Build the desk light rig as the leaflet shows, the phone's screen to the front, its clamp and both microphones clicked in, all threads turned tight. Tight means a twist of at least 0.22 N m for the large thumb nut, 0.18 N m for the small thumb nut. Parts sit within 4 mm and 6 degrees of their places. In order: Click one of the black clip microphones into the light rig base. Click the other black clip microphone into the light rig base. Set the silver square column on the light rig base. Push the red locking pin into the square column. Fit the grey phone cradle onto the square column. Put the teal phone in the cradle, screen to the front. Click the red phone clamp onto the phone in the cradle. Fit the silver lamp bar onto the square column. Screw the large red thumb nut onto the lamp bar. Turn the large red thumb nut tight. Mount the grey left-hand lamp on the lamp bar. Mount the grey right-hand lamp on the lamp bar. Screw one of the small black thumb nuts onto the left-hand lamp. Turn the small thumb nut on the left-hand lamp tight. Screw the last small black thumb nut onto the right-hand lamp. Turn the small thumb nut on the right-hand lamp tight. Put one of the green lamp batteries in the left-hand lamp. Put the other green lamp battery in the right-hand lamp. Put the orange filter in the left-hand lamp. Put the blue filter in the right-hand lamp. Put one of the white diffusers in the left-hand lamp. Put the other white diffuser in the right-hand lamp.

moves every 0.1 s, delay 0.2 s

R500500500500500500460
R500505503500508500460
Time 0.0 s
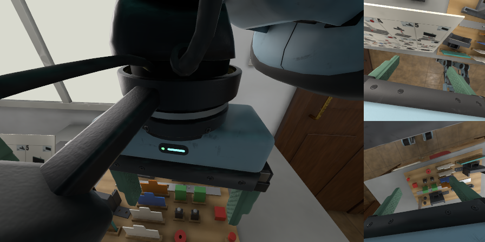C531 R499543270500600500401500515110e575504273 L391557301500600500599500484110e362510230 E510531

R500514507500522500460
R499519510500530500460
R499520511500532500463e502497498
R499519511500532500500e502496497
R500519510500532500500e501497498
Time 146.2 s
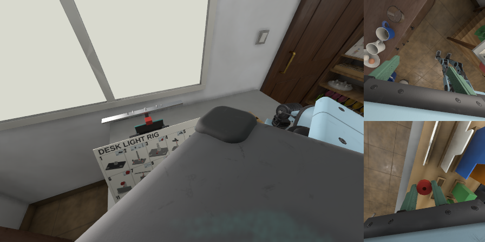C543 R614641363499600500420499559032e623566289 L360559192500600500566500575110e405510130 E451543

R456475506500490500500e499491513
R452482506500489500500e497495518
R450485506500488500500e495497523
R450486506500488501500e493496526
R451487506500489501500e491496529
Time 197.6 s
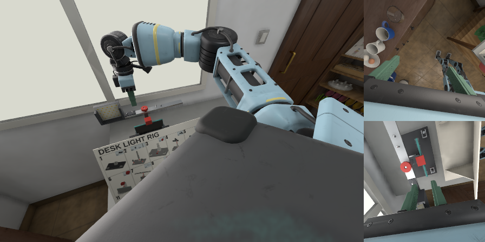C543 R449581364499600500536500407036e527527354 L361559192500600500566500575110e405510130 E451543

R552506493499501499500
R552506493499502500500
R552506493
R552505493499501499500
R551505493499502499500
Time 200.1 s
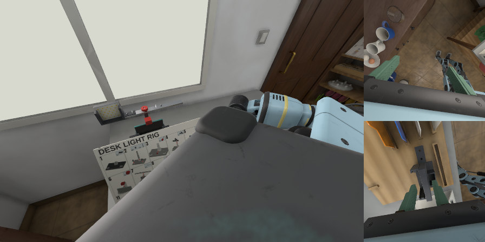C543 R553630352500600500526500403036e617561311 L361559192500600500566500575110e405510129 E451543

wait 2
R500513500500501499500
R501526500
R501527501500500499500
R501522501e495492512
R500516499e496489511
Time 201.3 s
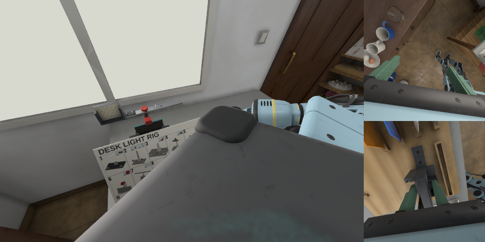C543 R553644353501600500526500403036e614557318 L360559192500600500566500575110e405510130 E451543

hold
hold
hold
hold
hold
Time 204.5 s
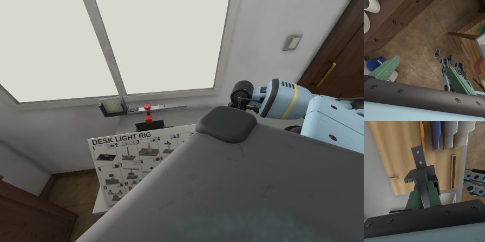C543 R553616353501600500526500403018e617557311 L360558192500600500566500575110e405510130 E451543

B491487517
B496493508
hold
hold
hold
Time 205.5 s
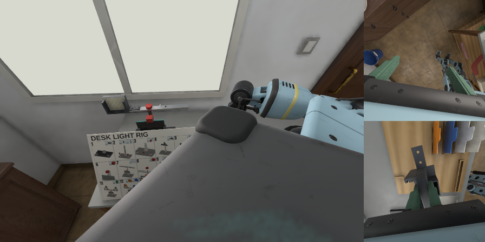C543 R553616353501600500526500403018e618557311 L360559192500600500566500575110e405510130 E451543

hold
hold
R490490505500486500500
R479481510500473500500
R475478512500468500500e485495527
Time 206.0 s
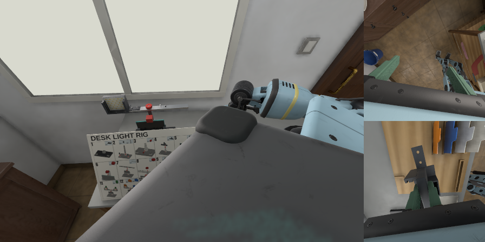C543 R553615353502600500528499404018e618557311 L360559192500600500566500575110e405510130 E451543

R476478512500468500500e485497525
R476477512500468500500e483495526
R476478512500467501500
R476478513500467501500
R475478512500468500500
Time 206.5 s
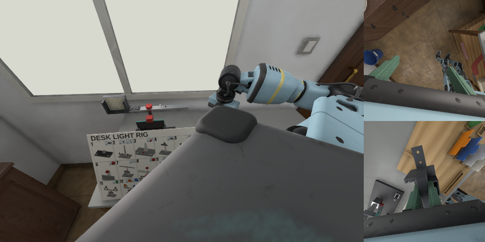C543 R539603359501600501579499438018e610554325 L360559192500600500566500575110e405510130 E451543

R475477512500468500500
R476478512500467500500
R476478512500467500500
R476479512500468501500
R476483512500468501500
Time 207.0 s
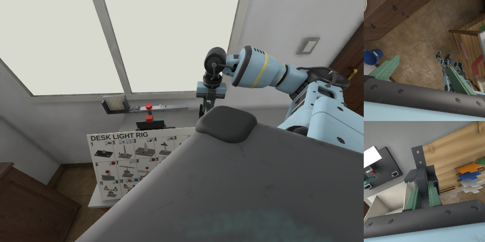C543 R526591366501600501600499497018e598548338 L360559192500600500566500575110e405510130 E451543

R476489512500468500500
R476493512500467500500
R476494512500467500500
R476494511500468500500e478491512
R476494511501468500500e477489511
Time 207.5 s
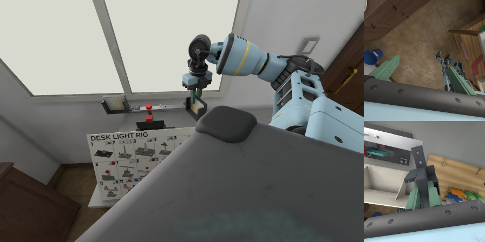C543 R512584372500600500582500557018e586544347 L360559192500600500566500575110e405510130 E451543

R476494512501467500500
R476495512500467500500
R476496512500468500500
R477497511500468500500
R479499510500471500500
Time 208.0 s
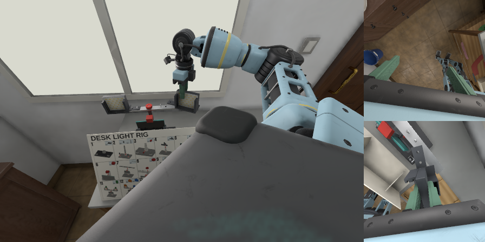C543 R499581378500600500533500594018e573539353 L361558192500600500566500575110e405510129 E451543

R482500509500476500500
R489502505500485500500
R495503502500493500500
hold
R500500500500499500500
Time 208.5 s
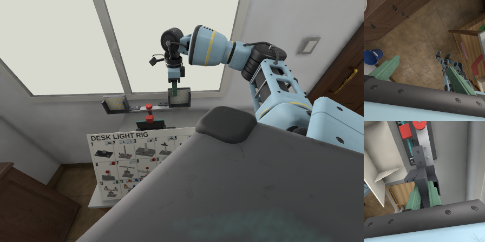C543 R490581383500600500491500600018e562537356 L361559192500600500566500575110e406510129 E451543

hold
hold
R498502508501500500500
R496504515502500499500
R496507513
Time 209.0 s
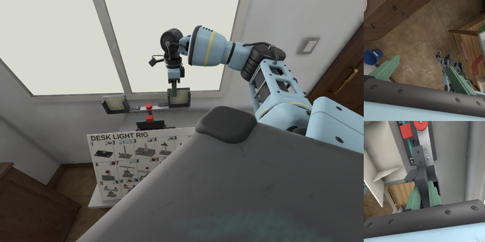C543 R489581383499600500490500599018e561538356 L361558192500600500566500575110e405510129 E451543

R498508507
R500507503501500500500
R500505501
R500503499
hold
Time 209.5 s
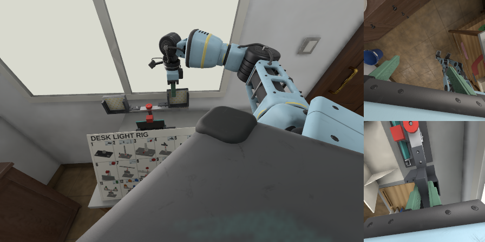C543 R488585388500600502489498599018e559538357 L361558192500600500566500575110e405510129 E451543

hold
hold
R500504500
R500508500e502499499
R500508500
R500504500
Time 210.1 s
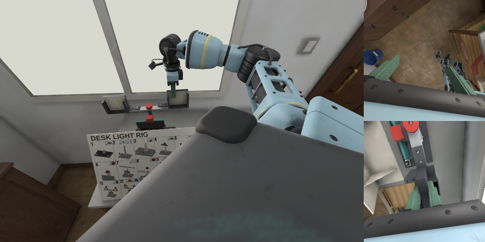C543 R488587388500600502490498599018e559539357 L361558192500600500566500575110e405510129 E451543

R500503500
hold
hold
hold
R500501500500500500512
hold
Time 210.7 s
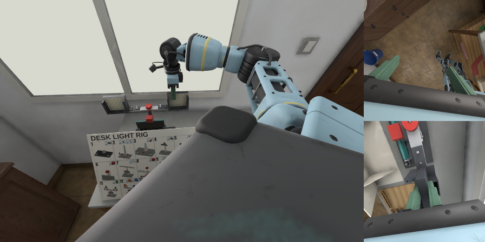C543 R488589388500600502490498599018e559539357 L360559192500600500566500575110e405510130 E451543

hold
R500500500
hold
hold
R500481501
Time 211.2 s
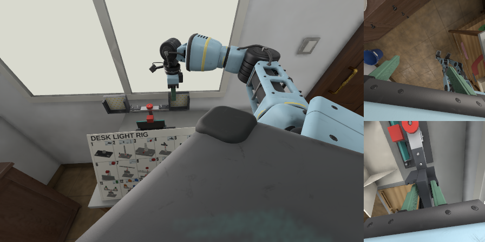C543 R488589388500600502490498599030e559539357 L361559192500600500566500575110e405510130 E451543

R504465500
R522471499500499500500
R541489498500498499500
R551498498500498500500
R553502498499498500500
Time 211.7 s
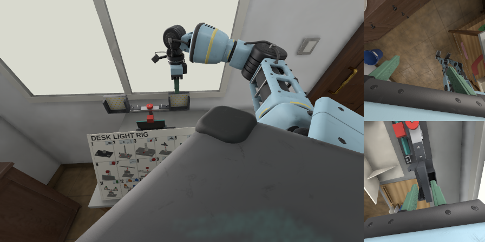C543 R495579388500600502488498599030e562537356 L361559192500600500566500575110e406510130 E451543

R551510498499497500500
R549519498500497500512
R547524498500498500500
R547525498499498499500
R547526498499497499500
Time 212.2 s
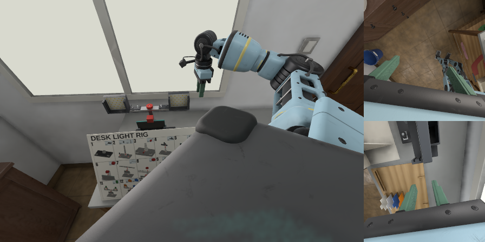C543 R523584387500600502484498599041e585543347 L361559192500600500566500575110e405510130 E451543

R546527498500497500500
R546526497500498500500e528513474
R546526497500498500500e525513473
R545526498500498500500e522510474
R546526499500498500500e520508474
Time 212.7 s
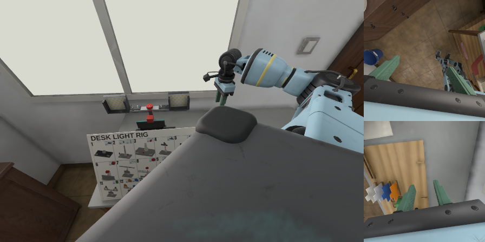C543 R548599386500600501479499598042e603550333 L361559192500600500566500575110e405510129 E451543

R546526498500498500500e517507476
R547527497499497499500e514507478
R546526498
R546526498500498500500
R547526498500497500500
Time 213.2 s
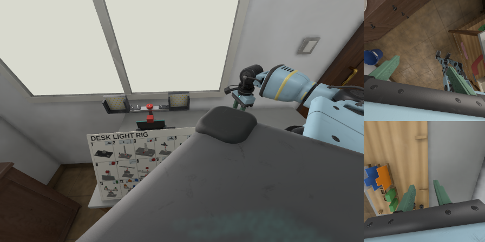C543 R574614385500600500474500597042e613555320 L361559192500600500566500575110e405510129 E451543

R547526498500497500500e507505486
R546526498500498500500e505507489
R546526498500498499500e503506492
R546527498500498499500e501507496
R546526498500498500500e500508498
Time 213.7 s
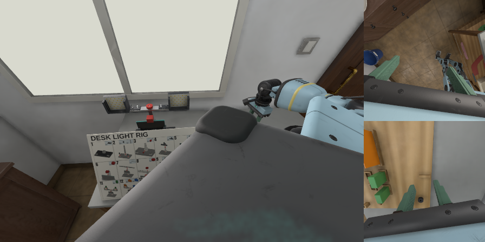C543 R600629385499600500470500595042e617557312 L360559192500600500566500575110e405510130 E451543

R545525498500497500500e498508502
R543525498e496509504
R535520499501498499500
R525513500
R516509499
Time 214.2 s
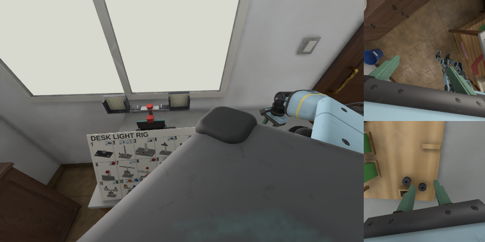C543 R625643384499600500466500594042e617561311 L361558192500600500566500575110e405510129 E451543

R509505500
R505502500
hold
hold
hold
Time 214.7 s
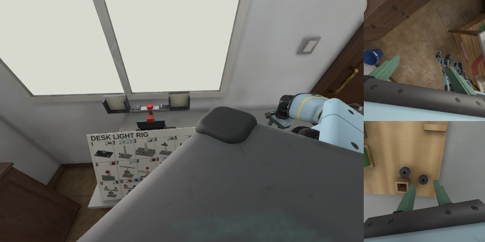C543 R632646384500600501465500594042e616564313 L361558192500600500566500575110e406510129 E451543

R499509499499496501500
R499518498499494502500
R500519499500496502500
R500516500
R499511500
R500507500
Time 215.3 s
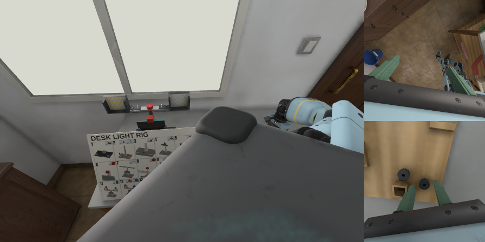C543 R632653383498600500460499592042e614566314 L361558192500600500566500575110e406510129 E451543

R501504500
hold
hold
R499500500500500500460
R499500500500500500460
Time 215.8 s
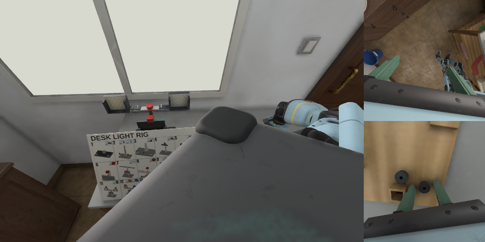C543 R631656383498600500460499592042e613569316 L361558192500600500566500575110e406510129 E451543

R500500500500500500463
hold
hold
hold
R497482500e507492493
R491465500500498500500e512482486
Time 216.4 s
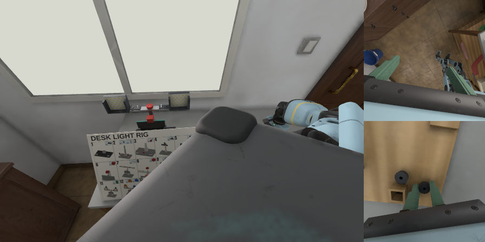C543 R631656383498600500460499592024e613569316 L361558192500600500566500575110e406510129 E451543

R477463499500494500500e512480486
R462470499500491499500e509484489
R453470502500490500500e506487493
R454472501499489501500e503489497
R455474500499489501500e501491500
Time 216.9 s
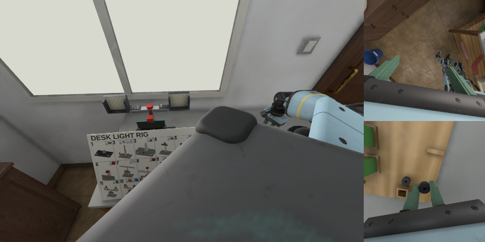C543 R618640384499600501451499587024e618561310 L361558192500600500566500575110e405510130 E451543

R454473500500490500500e500492503
R454472500500490500500e498494507
R454473501499489500500e496495510
R454473501499489500500e494495513
R454472501500489501500e493495515
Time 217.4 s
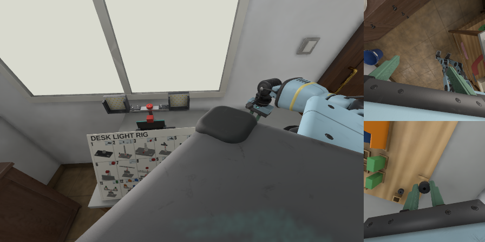C543 R593624383499600500434499575024e618556311 L360559192500600500566500575110e405510130 E451543

R454473500500489501500e491495517
R454472501500490500500e489495520
R455473501499490500500e486496523
R454472501500489500500
R454473500500489500500
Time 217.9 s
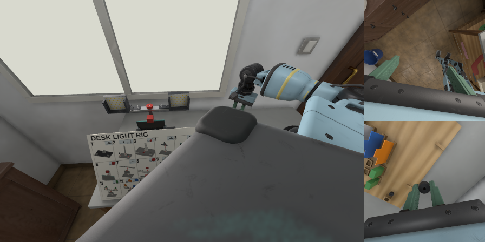C543 R567609383499600500420499560024e614553319 L361559192500600500566500575110e405510130 E451543

R454472501500490500500
R454472501500490500500
R454473501500489500500
R454473501499489500500
R455473501500489500500
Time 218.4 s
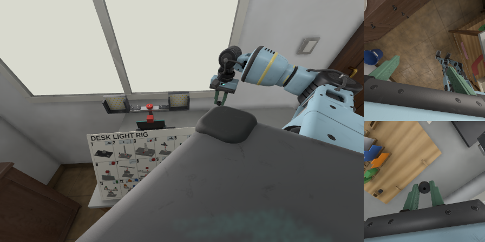C543 R542593383499600500409500542024e603549333 L361559192500600500566500575110e405510130 E451543

R454472501500489500500
R454474501500490500500
R452480500500489500500
R450488501500488500500e462486518
R448494501500488500500e459485516
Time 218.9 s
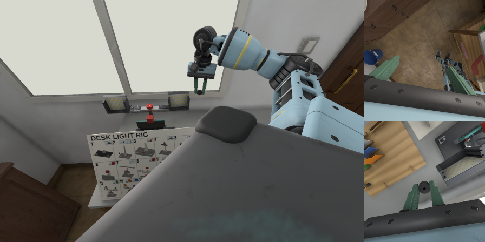C543 R516578383500600499403500522024e585543348 L360559192500600500566500575110e405510130 E451543

R447498501501488501500
R447501501501488501500
R447501501500487500500
R447502501500487500500
R448508501501488500500
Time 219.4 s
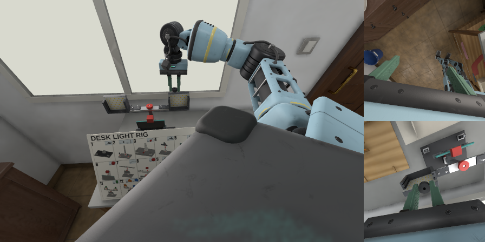C543 R487576383500600499400500499024e561537356 L360559192500600500566500575110e405510130 E451543

R451516501501489500500
R453523501501489501500
R455527501501489501500
R458526501501490500500
R465521501501492500500
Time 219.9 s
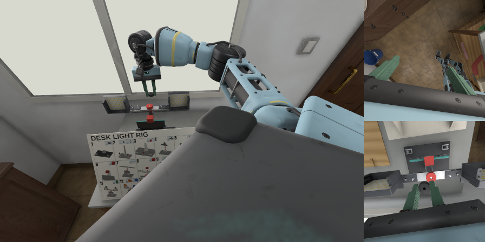C543 R459584383500600499403500476024e534537358 L360559192500600500566500575110e405510130 E451543

R475515501500494500500
R485509501500496501500
R491506500
R495503500501499500500
hold
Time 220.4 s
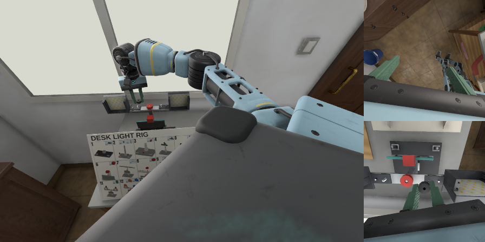C543 R444593383500600499407500464024e516541354 L360559192500600500566500575110e405510130 E451543

R500500500500500500500
hold
hold
hold
R500500500500486500500
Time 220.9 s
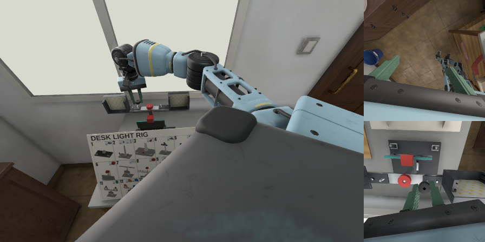C543 R443594383500600500407500464024e515542353 L360559192500600500566500575110e405510130 E451543

R500500500500471500500
R501500501500466500500
R501500501500469499500
R500500500500481499500
R500500500500493500500
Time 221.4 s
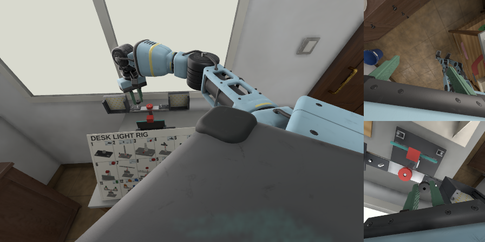C543 R444594384500600500429500430024e515542354 L360559192500600500566500575110e405510130 E451543

R500500500
hold
R499501500
R495504499
R492507499
R495509499
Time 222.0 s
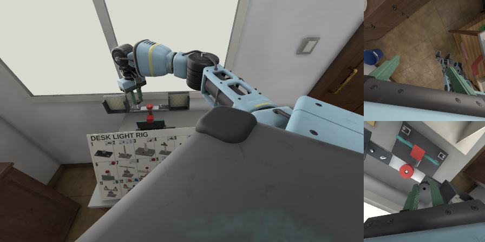C543 R443594384500600500437500422024e514542353 L360559192500600500566500575110e405510130 E451543

R499508500
R500507501
R500505501
hold
hold
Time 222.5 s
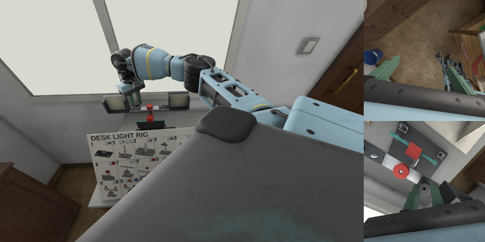C543 R441598383500600500437500422024e512544353 L360559192500600500566500575110e405510130 E451543

hold
R500503500e501497500
R500506500500504500500
R500504500501523500500
R499502499500542501500
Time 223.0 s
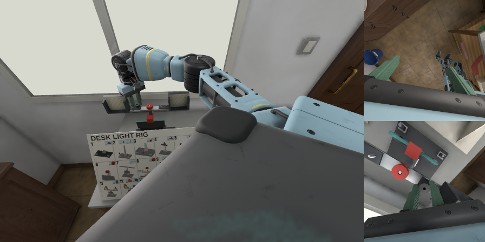C543 R441600383500600500437500423024e512544353 L361559192500600500566500575110e405510130 E451543

R499502500500551501500
R499502500500553501500
R499501500500554501500
R499501500501554501500
R499501500501553501500
